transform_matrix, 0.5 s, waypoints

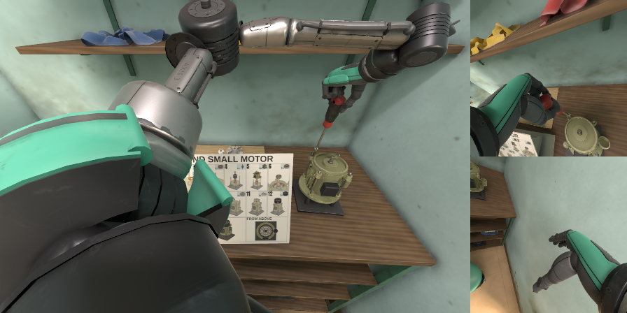R 259 -377 480, 0 0 -100, 99 14 0, 96, tips 15 -12 123, 21 106 124, 4 106 125, -13 107 122, -28 104 102. L 542 300 393, 29 12 -95, -12 -98 -16, 14, tips 12 -26 124, 15 -66 125, 7 -45 63, -10 -43 56, -22 -42 51. Base. Head 57 39. Camera 51 71 581, 42 65 -63, 84 -55 -1
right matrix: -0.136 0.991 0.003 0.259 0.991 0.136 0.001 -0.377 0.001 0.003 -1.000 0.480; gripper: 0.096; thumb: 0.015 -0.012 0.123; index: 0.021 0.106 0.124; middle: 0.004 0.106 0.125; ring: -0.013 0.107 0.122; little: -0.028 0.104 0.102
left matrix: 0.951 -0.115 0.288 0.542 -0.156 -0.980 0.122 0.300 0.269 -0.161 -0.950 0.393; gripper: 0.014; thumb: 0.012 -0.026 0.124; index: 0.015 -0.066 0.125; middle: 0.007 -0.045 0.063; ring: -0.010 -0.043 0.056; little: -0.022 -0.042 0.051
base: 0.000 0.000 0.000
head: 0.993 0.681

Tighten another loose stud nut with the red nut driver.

right matrix: -0.136 0.991 0.004 0.259 0.991 0.136 0.002 -0.376 0.001 0.004 -1.000 0.481
left matrix: 0.961 -0.037 0.275 0.541 -0.077 -0.987 0.138 0.300 0.267 -0.154 -0.951 0.393; gripper: 0.000; thumb: 0.018 -0.064 0.108; index: 0.022 -0.030 0.107
head: 0.992 0.681
